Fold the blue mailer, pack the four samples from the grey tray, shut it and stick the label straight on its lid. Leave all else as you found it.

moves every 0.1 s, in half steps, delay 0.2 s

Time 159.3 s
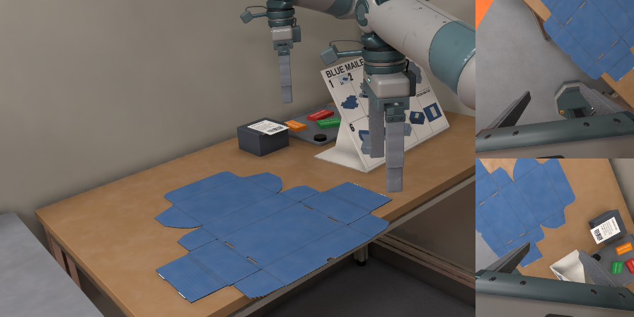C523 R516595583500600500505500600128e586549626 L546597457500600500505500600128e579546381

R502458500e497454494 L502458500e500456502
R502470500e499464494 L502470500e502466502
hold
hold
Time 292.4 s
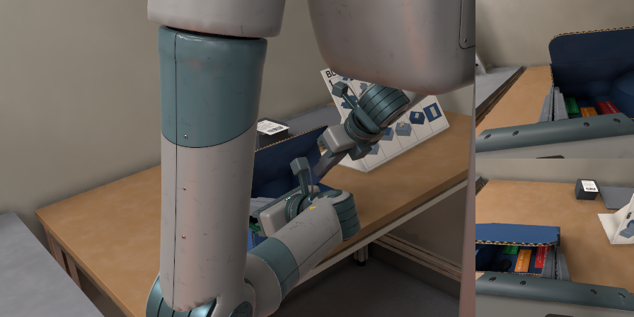C523 R527627526461573556585506552002e624549524 L483627495441526576578494562002e473596375

R500498498
hold
R503492495
R528458484500498498500e524476509
R555422474499494496500e550450513
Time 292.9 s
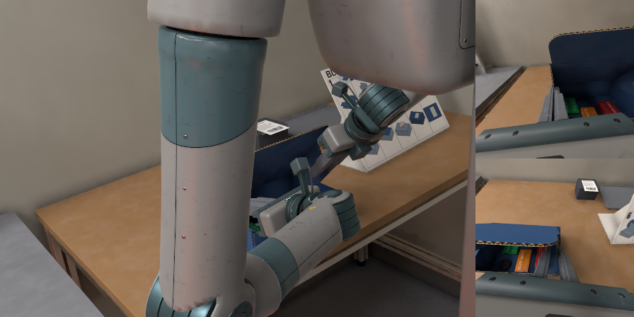C523 R527627525461573556585506552020e624549524 L483627495441526576578494562002e473596375

R572406483498476486500
R571416504497454476500
R560424524495438468500
R545426534495432464510
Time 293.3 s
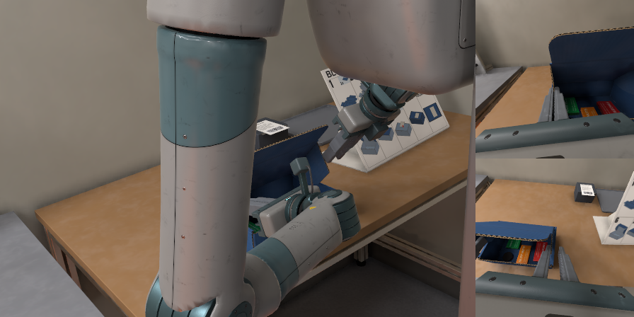C523 R535615523460575552581503558020e631542526 L483627495441526576578494562002e473596375

R517420534494432462500e533360532
R492418531494432462510e496368539
R468416529494430462500e460376546
R455418525495430464510e436386546
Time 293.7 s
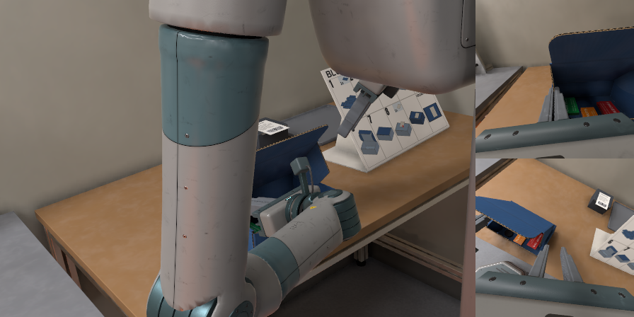C523 R542603528460585534552491585040e644518530 L483627495441526576578494562002e473596375

R443422512495430464500e408394548
R433434500495432464510
R424454481494432462500
R420474463496432462500
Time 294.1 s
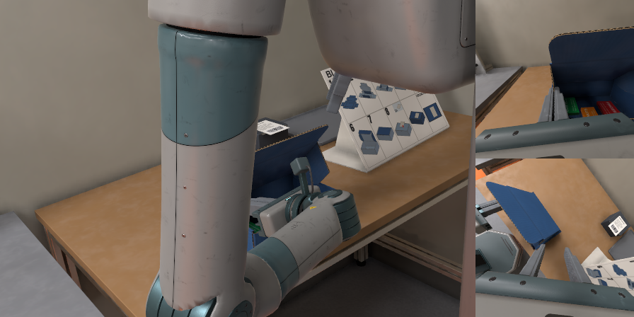C523 R535590532468593516510486599060e636498538 L483627495441526576578494562002e473595375

R418488451496432462500
R417496445497434464500
R412498440495442468500
R410508436496452474500e329490493
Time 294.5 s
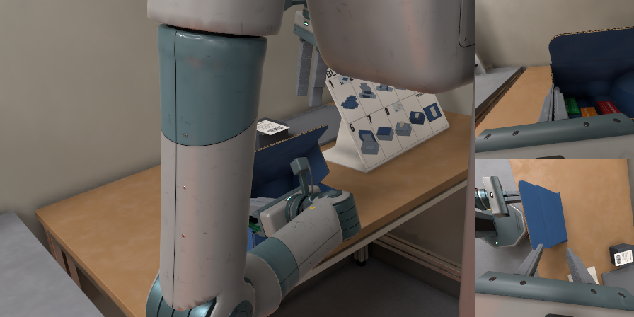C523 R520585526488599503463493593060e602485546 L483627495441526576578494562002e474595375

R416540439498470484500
R432574447
R463580457
R493564465
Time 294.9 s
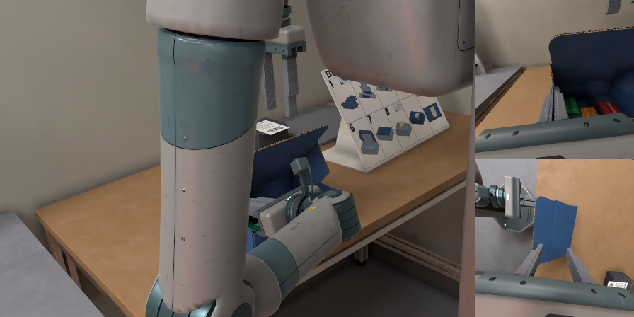C523 R505591516501600500443501582060e576487545 L483627495441526577578494562002e473596375

R512544472500500502500
R517536477
R514542482
R512552484 L500498498
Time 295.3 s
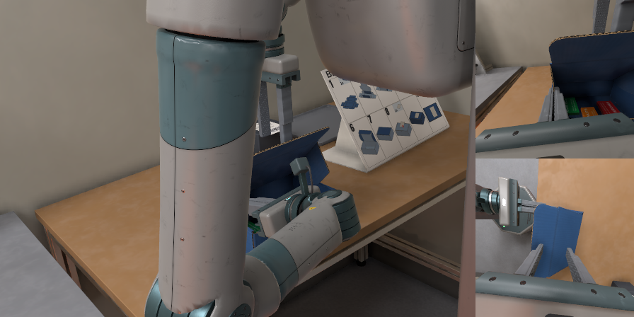C523 R504600511500600500443500582060e572494544 L483627495441526577578494562002e473596375

R508554489502500502500
R505548493507500503500e491530495
R500536502511500508500e495520497
R497528507516500510500
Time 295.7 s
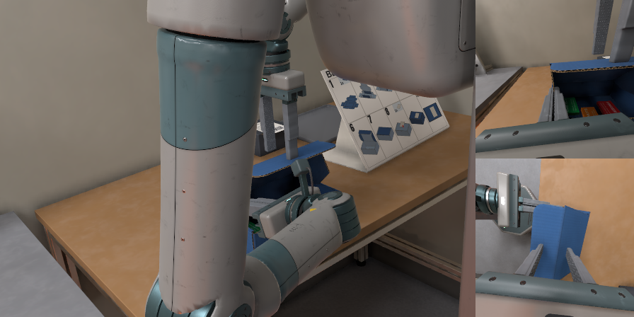C523 R506609508500600500443500582060e572500543 L483627495441526577578494562002e473596375

R495522509516500512500
R495518509514500510500
R497512507509500507500
R498504502
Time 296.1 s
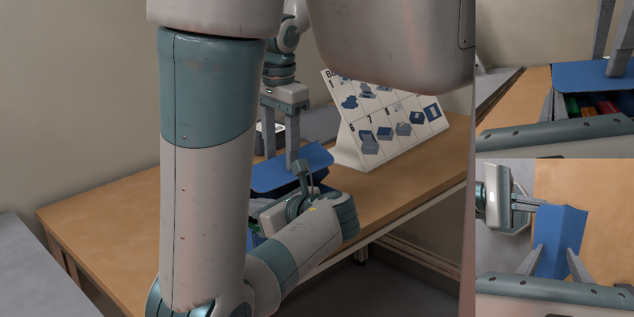C523 R505612509495600507443492582060e571502543 L483627495441526577578494562002e473596375

R507492493507500503500
R514480482509500505500
R519472475
R519470475
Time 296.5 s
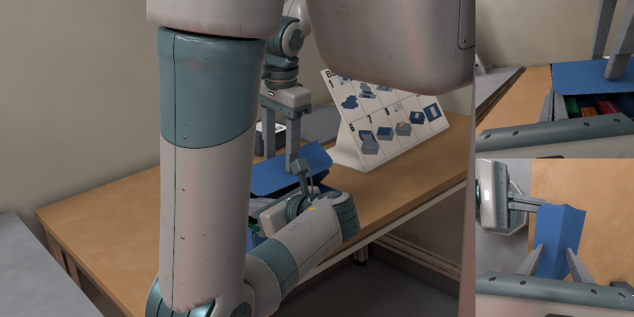C523 R506612509492599511443486581060e572503543 L483627495441526577578494562002e473596375

R514478482
hold
hold
hold
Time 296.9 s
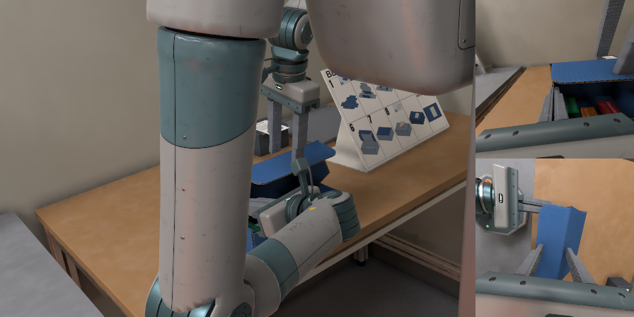C523 R508608506491599513443484581060e573502544 L483627495441526577578494562002e473596375

R500502500495500497507 L500498498500500500514
R498506500491500493514 L503496493
R498508502486500490500 L522488469
R496508501486500490506 L540480444499502496500
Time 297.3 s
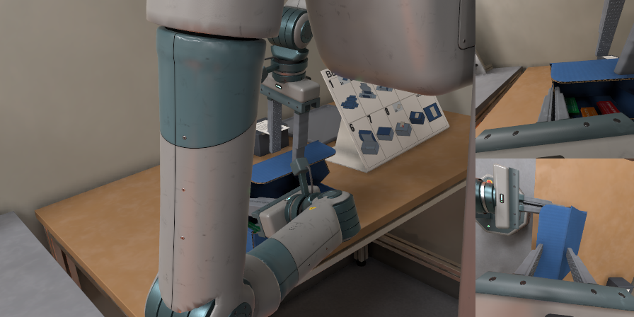C523 R508608506493599511443487581074e573501544 L483627494441526577578494562016e473596375

R498508502486502490500 L526486429487510482500
R498508500489502492500 L495498438477518465493
R498506500491500493500e492498499 L465514471467524454500e412474452
L458524506466526450492e401470488
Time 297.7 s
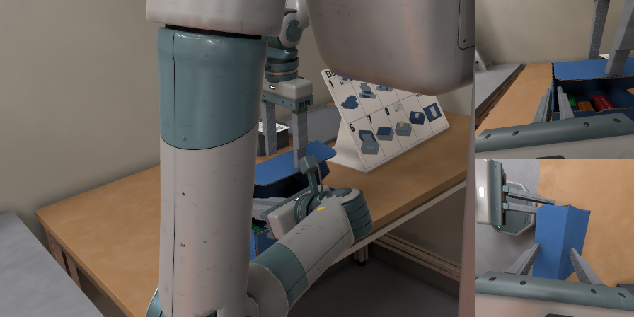C523 R508610506498600503443497582080e572501543 L487625486445533577580492560015e474596368

L463530536464528449500
L468532547464528449500
L478532546467526452500
L486536530477516469500
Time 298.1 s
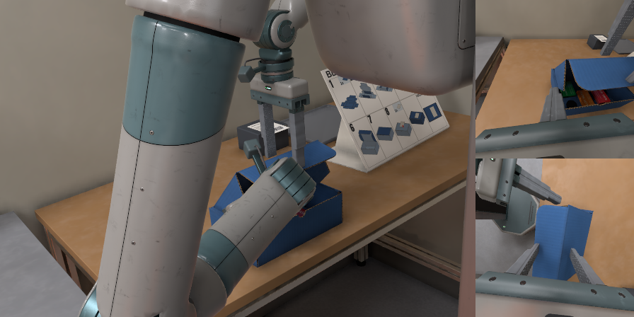C523 R507610507501600499443501582080e571501543 L480629487471561574584480550000e458591364

R502504498503502504500 L496538513489508483500
R502520498509500507500 L502528500
R502538500516500512500 L504514497
R497548507525500517500
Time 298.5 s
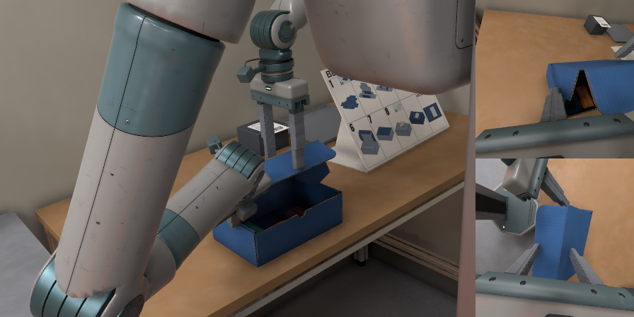C523 R507611507500600500443500582080e571501543 L478635492489573568584470545000e445586372

R492548513527500518500
R488546518525500517500
R487544520518500512500
R489540520514500510500
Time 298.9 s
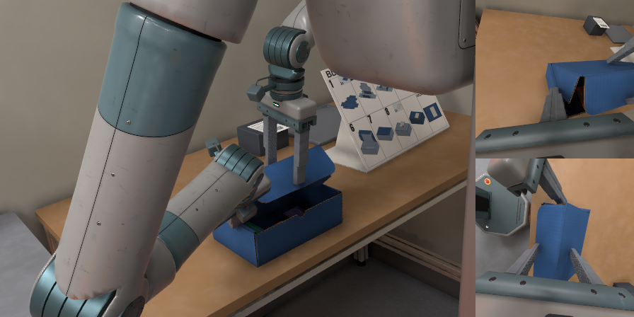C523 R506619508490598514444483581080e571509542 L478635492490572568584469545000e445586371

R490536516511500508500e493530491
R495530509511500508500e495526493
R498526502511500506500e495526493
R502520498509500505500
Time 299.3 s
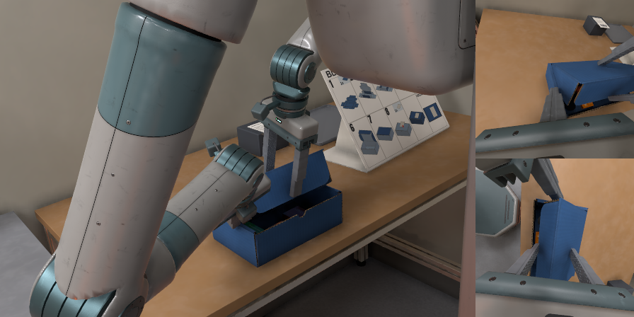C523 R505626510485597521445474579080e570515541 L478635492490572568584469545000e445586371

R503520495507500505500
R503522495
R507524493496500499503
R512524486482500486500
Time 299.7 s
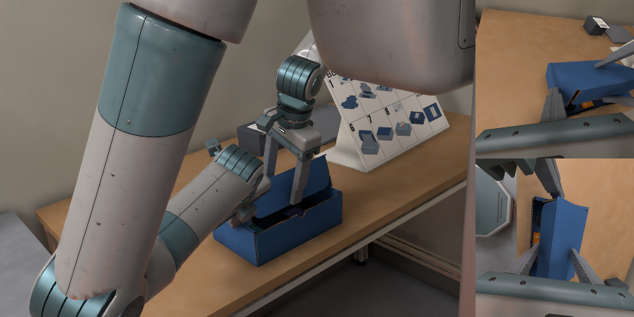C523 R505629510482595526446469578081e570519540 L478635492490572568584469545000e445586371

R517520479469500478513
R517518477464502475500
R513514480466502477507
R512516482473502482500
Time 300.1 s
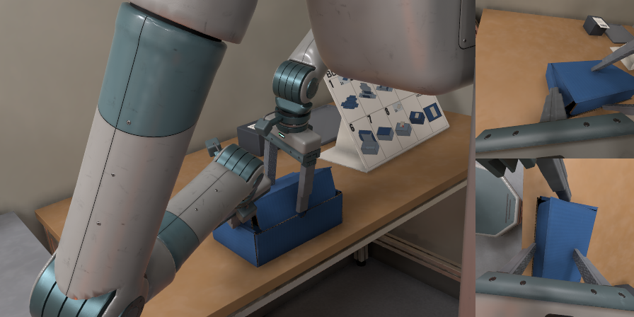C523 R506632508489598516444481580096e570519539 L478635492490572568584469545000e445586371

R508516487480500487500
R506518489
R505518491
hold
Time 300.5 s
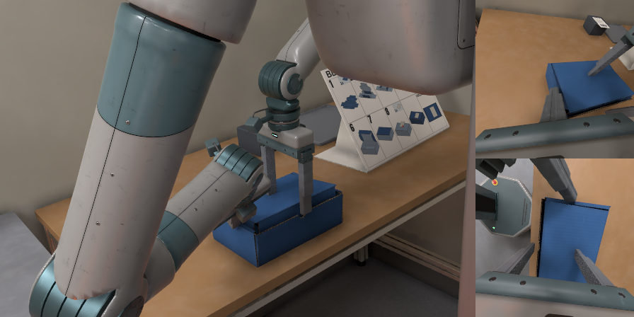C523 R507635507499600501443498582103e567517539 L478635492490572568584469545000e445586371

R503506493498500498504
R503502495
R502500498498500498497
hold
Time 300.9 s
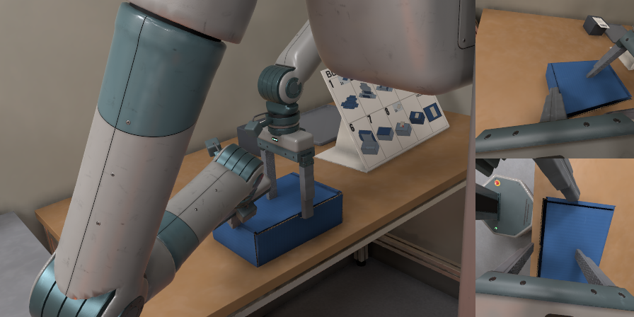C523 R508637506500600501443499582107e567518539 L478635492490572568584469545000e445586371

hold
hold
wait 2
R502458498e499466508 L501466496e486494514
R502418502500496500492e507436517 L501430496e477490522
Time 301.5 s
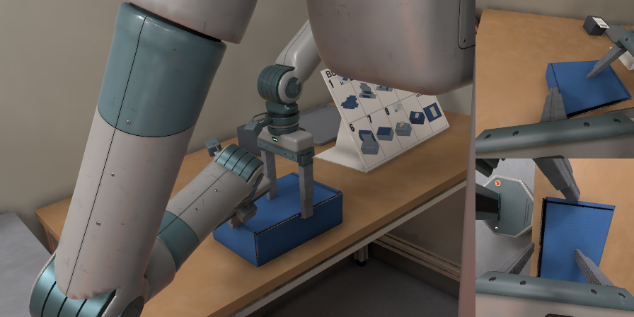C523 R508637506500600500443500582104e567518539 L478635492490572568584469545000e445586371

R501398534513480508500 L500424498e479488521
R504414566525460517492e548436523 L502456498
R502440599534446523500e574456524 L502486498
R499456617535440529493e608488521
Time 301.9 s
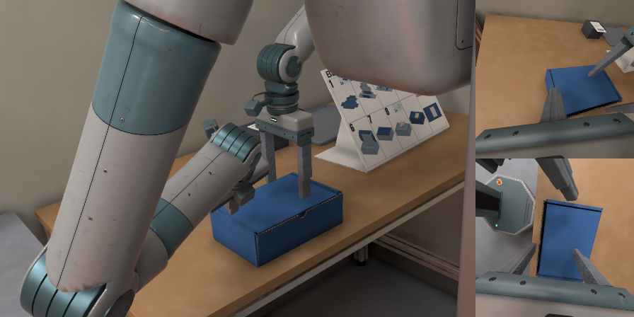C523 R508623511495600506435492576088e570507542 L478626492490573567584470545000e442584374

R489468633535442535500e622498517
R484476642534448541492
R478482651533456548500
R476482653532466552493
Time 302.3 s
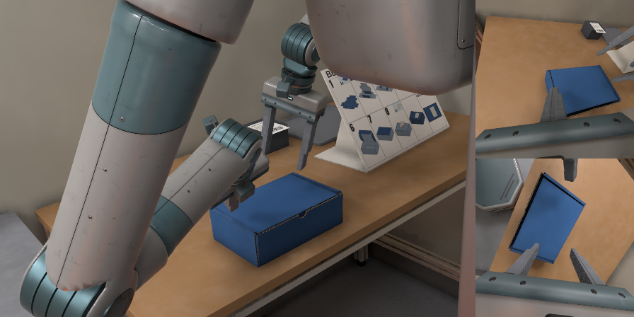C523 R507617529476595520419469550073e584505545 L478625492490573567584470545000e442584374

R476482657530482554500
R478484657528496554492 L502496500498504502500
R480486655526512553500 L508486511491520507500
R486488652528526553492 L514472524482538513500
